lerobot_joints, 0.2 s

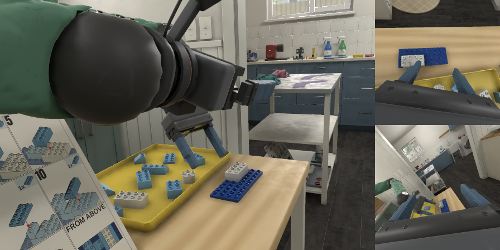R joints 83 68 -98 99 4 35 -86, 826 -321 276, 40 91 -12, 85 -41 -33, 110. L joints 77 29 -100 108 -141 53 59, 763 -84 71, 50 -39 -78, -61 -79 0, 78. Torso joints 721. Base. Camera 851 -747 314, -19 95 -24, 98 17 -7
{"right_j1.pos": 83.0, "right_j2.pos": 68.1, "right_j3.pos": -98.4, "right_j4.pos": 99.1, "right_j5.pos": 3.8, "right_j6.pos": 34.7, "right_j7.pos": -86.5, "right_grip.pos": 100, "left_j1.pos": 76.7, "left_j2.pos": 29.4, "left_j3.pos": -100.2, "left_j4.pos": 108.3, "left_j5.pos": -140.7, "left_j6.pos": 52.7, "left_j7.pos": 58.7, "left_grip.pos": 71, "t1.pos": 721.0, "forward.pos": 0.0, "left.pos": 0.0, "turn_left.pos": 0.0}

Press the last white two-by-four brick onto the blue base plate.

{"right_j1.pos": 83.0, "right_j2.pos": 68.0, "right_j3.pos": -98.4, "right_j4.pos": 99.0, "right_j5.pos": 3.8, "right_j6.pos": 34.7, "right_j7.pos": -86.5, "right_grip.pos": 100, "left_j1.pos": 79.6, "left_j2.pos": 29.1, "left_j3.pos": -103.9, "left_j4.pos": 109.9, "left_j5.pos": -132.8, "left_j6.pos": 42.7, "left_j7.pos": 43.2, "left_grip.pos": 71, "t1.pos": 720.7, "forward.pos": 0.0, "left.pos": -0.1, "turn_left.pos": 0.0}
